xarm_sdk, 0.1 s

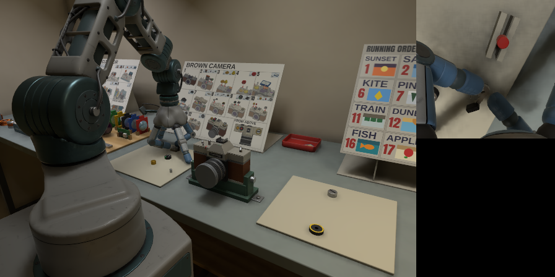R 503 273 1, 0 0 -100, 91 -42 0, 13, tips 0 -16 127, 124 0 138, 0 16 127, -125 0 137. Base. Camera -90 -313 350, 75 56 -35, 59 -81 -3
arm.set_servo_cartesian([503.4, 273.0, 1.2, 180.0, 0.0, 64.9])
arm.set_gripper_position(71)
arm.move_thumb(0.0, -16.1, 127.5)
arm.move_index(123.8, 0.0, 138.1)
arm.move_middle(0.0, 16.3, 127.5)
arm.move_ring(-124.6, 0.0, 137.5)
base.move(0.0, 0.0, 0.0)

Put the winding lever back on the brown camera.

arm.set_servo_cartesian([503.4, 273.0, 1.0, 180.0, -0.2, 64.9])
arm.set_gripper_position(18)
arm.move_thumb(0.0, -11.1, 127.4)
arm.move_index(124.1, 0.0, 137.8)
arm.move_middle(0.0, 11.4, 127.5)
base.move(-0.1, 0.0, 0.0)
